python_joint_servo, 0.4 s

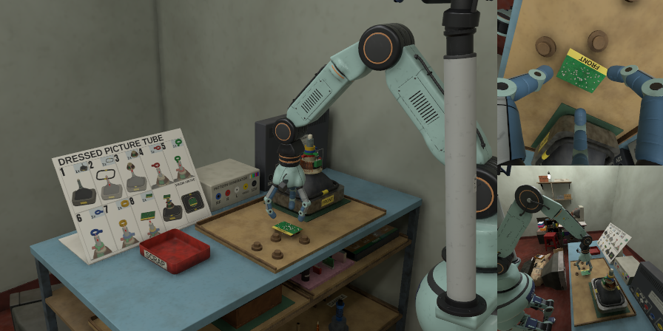R joints -8 27 104 -2 41 9, 465 69 79, -1 0 -100, 100 1 -1, 75, tips 0 -46 147, 39 23 146, -39 23 146. Torso joints 263. Base. Camera -415 1086 722, 67 -65 -35, -70 -72 0
arm.servo_j([-0.144, 0.472, 1.818, -0.037, 0.713, 0.164])
arm.gripper.move(0.075)
arm.move_thumb(0.000, -0.046, 0.147)
arm.move_index(0.039, 0.023, 0.146)
arm.move_middle(-0.039, 0.023, 0.146)
torso.move(0.263)
base.move(0.000, 0.000, 0.000)

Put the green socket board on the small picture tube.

arm.servo_j([-0.145, 0.483, 1.819, -0.037, 0.703, 0.162])
arm.gripper.move(0.076)
arm.move_middle(-0.040, 0.023, 0.146)
